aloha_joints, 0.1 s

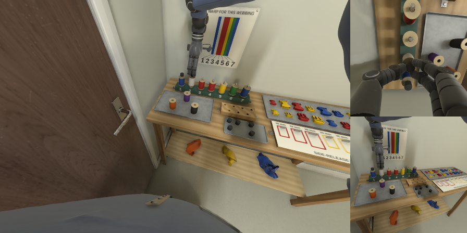R joints 119 1 -121 73 -70 40 -18, 849 113 141, -8 1 -100, -100 2 8, 9, tips 0 -16 175, 15 17 177, -15 13 177. Torso joints 588. Base. Camera 133 20 541, 63 18 -76, 28 -96 0
[2.068, 0.011, -2.106, 1.277, -1.230, 0.701, -0.315, 0.06, 0.000, -0.016, 0.175, 0.015, 0.017, 0.177, -0.015, 0.013, 0.177, 0.588, 0.000, 0.000, 0.000]

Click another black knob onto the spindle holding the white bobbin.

[2.057, 0.013, -2.106, 1.281, -1.224, 0.688, -0.310, 0.00, 0.000, -0.013, 0.174, 0.015, 0.015, 0.176, -0.015, 0.011, 0.176, 0.589, 0.000, 0.000, 0.000]
